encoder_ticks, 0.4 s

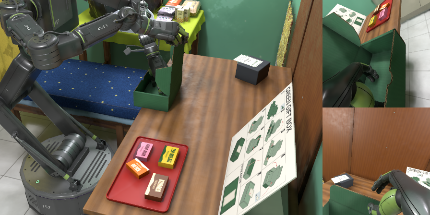R joints 86 43 -81 102 45 -45 81, 606 -65 1079, 31 52 -79, 93 0 37, 29, tips 15 24 124, 23 67 126, 6 69 125, -10 40 66, -21 39 60. L joints 64 25 -83 92 48 -53 19, 517 2 819, 11 8 -99, -63 78 -1, 59, tips 22 -8 125, 23 -83 125, 6 -82 125, -10 -40 66, -21 -39 60. Torso joints 406. Base. Camera 872 -1246 1615, -22 79 -57, 96 28 2
3030,2532,1130,3213,2559,1540,2974,29,15,24,124,23,67,126,6,69,125,-10,40,66,-21,39,60,2777,2336,1109,3095,2594,1446,2262,59,22,-8,125,23,-83,125,6,-82,125,-10,-40,66,-21,-39,60,406,0,0,2048

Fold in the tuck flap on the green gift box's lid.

2985,2530,1128,3212,2502,1559,2997,18,15,33,122,23,63,124,6,65,124,-10,40,65,-21,39,59,2747,2340,1097,3082,2563,1474,2269,38,16,-23,124,23,-76,125,6,-76,124,-10,-40,62,-20,-39,56,407,0,0,2048
